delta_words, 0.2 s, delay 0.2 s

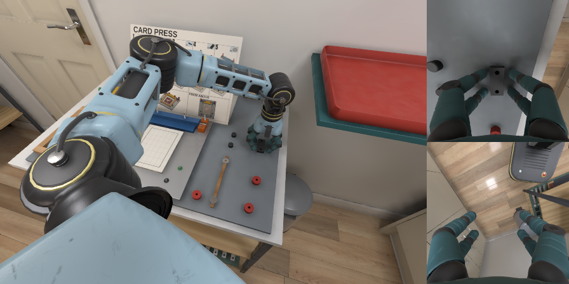R 428 382 -120, -1 100 0, -77 -1 64, 70, tips 19 -43 131, 19 43 131, -19 43 131, -19 -43 131. L 166 508 415, 0 100 0, 97 0 -24, 34, tips 18 25 131, 19 -25 131, -19 -25 131, -19 26 131. Base. Head 47 50. Camera 535, 0 77 64, 100 0 0

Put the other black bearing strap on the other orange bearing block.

R right 0 tipaway 0 close 1t500500500i500500500m500500500r500500500 L down 2 tipaway 0 close 20t500490497i500515496m500515496r500486496 B500500500
